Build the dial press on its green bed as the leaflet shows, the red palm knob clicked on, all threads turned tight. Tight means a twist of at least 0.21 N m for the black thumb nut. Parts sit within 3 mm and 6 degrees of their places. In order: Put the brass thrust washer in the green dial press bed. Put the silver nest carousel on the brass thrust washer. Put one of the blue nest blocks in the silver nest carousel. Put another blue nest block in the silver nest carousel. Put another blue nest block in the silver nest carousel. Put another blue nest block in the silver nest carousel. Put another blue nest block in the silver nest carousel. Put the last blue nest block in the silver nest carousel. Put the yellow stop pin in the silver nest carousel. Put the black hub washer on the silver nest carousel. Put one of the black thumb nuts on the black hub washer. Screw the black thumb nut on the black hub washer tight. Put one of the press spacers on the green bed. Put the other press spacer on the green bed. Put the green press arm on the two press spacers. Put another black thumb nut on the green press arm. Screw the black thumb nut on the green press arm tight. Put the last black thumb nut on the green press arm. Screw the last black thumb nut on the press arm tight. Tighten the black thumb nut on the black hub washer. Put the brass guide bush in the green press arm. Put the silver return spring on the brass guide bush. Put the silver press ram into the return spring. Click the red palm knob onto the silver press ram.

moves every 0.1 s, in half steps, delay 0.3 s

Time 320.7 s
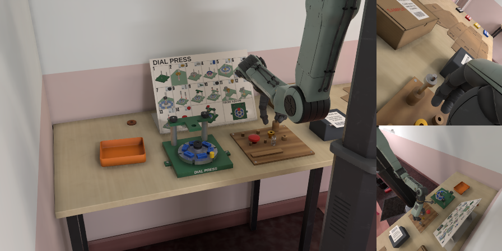C527 R580676598500600500592500540036t520529648i531584650m508584649r487548580e582614495

hold
hold
R502504498
R502518500
R502534500
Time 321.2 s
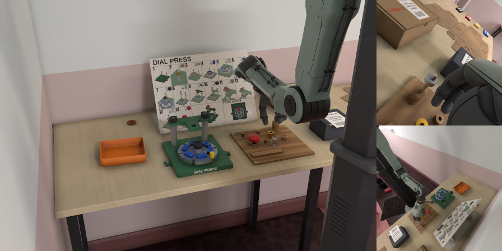C527 R580676598500600500592500540036t520529648i531584650m508584649r487548580e582614495

R502546498
R502552498
R502542498
R500528498
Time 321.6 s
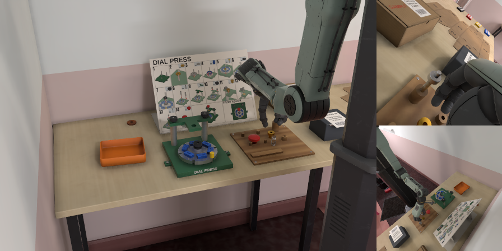C527 R580680598500600500592500540036t520529648i531584650m508584649r487548580e582613496

R500514496
hold
R502500498
hold
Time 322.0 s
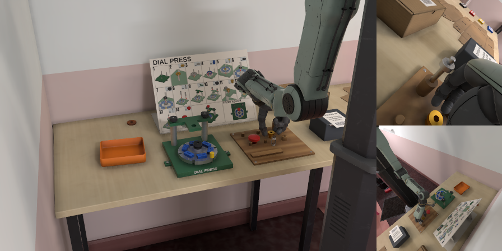C527 R580689598500600500592500540036t520529648i531584650m508584649r487548580e581613498

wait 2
Rt500503500i500497500m500497500
Rt500504500i500496500m500496500
Ri500496500m500496500
Rt500503500i500496500m500496500
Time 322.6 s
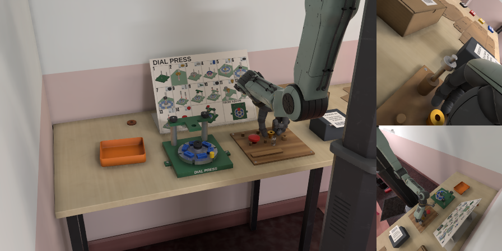C527 R580689598500600500592500540036t520529648i531584650m508584649r487548580e581613498

R502502498t500503500i500496500m500496500
Ri500496500m500496500
Rt500503500i500496500m500496500
Rt500503500i500496500m500496500
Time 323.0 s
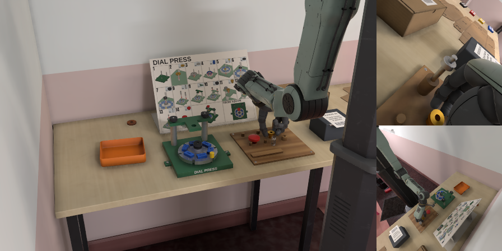C527 R580689598500600500592500540026t520533648i531579650m508579649r487548580e581613498

Rt499500500i500496500m501500500
Rt499498500i500495500
Rt500503499i500499499m500498499
Rt501511498i499498499m499495499r500500497
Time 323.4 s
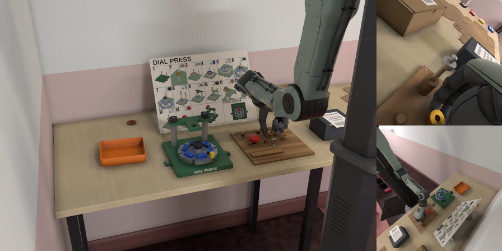C527 R580690598500600500592500540020t520535649i531574650m508575650r487548580e581613498

Rt502512497m499495498r500500496
Rt501509498m500496499
R502494496t501509498i500496499m500495498r500500496
R502478496t500510497i499494498m500494497
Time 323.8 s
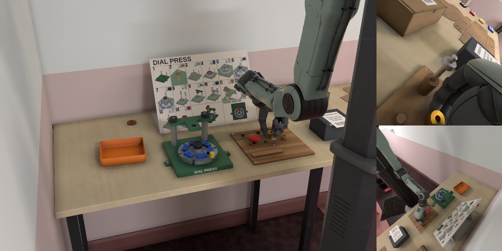C527 R580690598500600500592500540018t520536648i530573650m508575650r487548578e581613498

R500462498500498500500t500511497m500493497r500500497
R500446498500494500500t500512497r500501497
R491442493500488500500t501514496i499494498m500492497r500501497
R475450488500482500500t501516496i499493498r500501497
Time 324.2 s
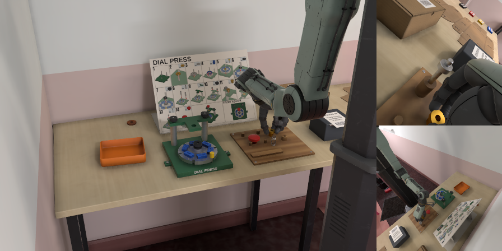C527 R580686598500600500591500540017t520537648i530573650m508575649r487548574e582613497

R451456482500476500500t501517495m499491497r500501497
R430458474500470500500
R416460471500466500500r500501498
R408466468500464500500r500502499
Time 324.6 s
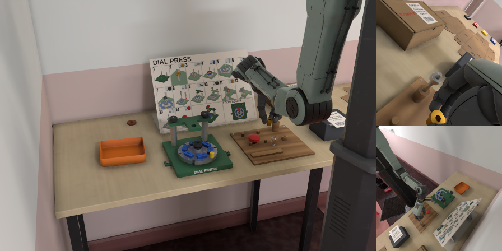C527 R575674597500600500586500550017t520537648i530572649m508575649r487550570e582614493

R406470468500464502500
R406472468498464502500
R406474468498462502500
R404476467500462502500
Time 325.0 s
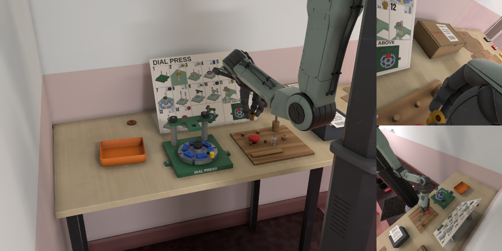C527 R556665591501600501570499571017t520538648i530572650m508575650r487552568e583614488

R405480465500464502500
R405480465500464502500
R406484468498464502500
R412488470498468502500
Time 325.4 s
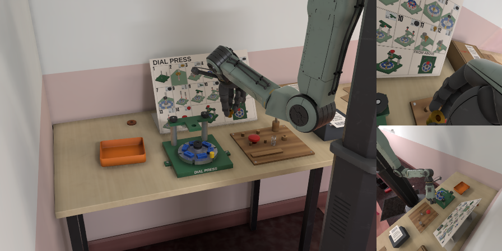C527 R535659585500600501548499588017t520538648i530572650m508575650r487552568e582614486

R422492473500472502500
R438498476500476502500
R455502482500482502500
R473508488500488502500
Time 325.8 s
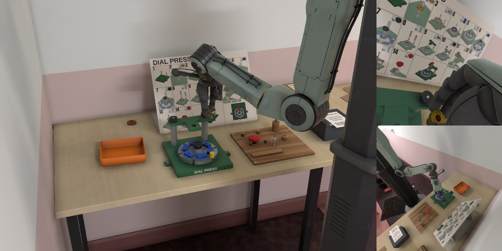C527 R515655578500600500524500597017t520538648i530572650m508575650r487552568e579614488

R487508493t500516495m500490496
R494504497500498502500
R500502498
hold
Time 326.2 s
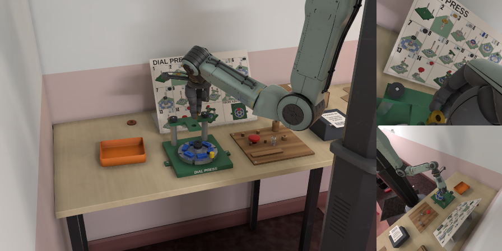C527 R506656575500600500512500599017t520538648i530572650m508575650r487552568e577614489

hold
R500512502488500499500
R500524504476500500500
R501526506476500500500
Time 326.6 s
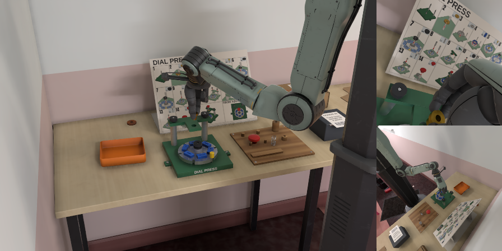C527 R506656575499600500511500599017t520538648i530572650m508575650r487552568e577614489

R501524506480500500500
R500516502488500501500
R502510498
R502508496
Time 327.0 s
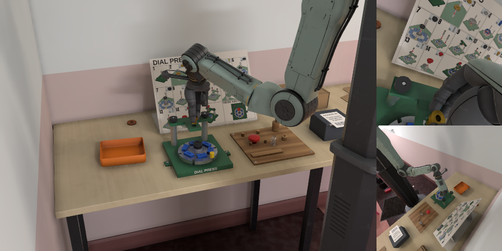C527 R505661576500599485511515598017t520538648i530572650m508575650r487552568e573613493

R502506498
R500504500
R500504500502500500500
R500502496512500499500
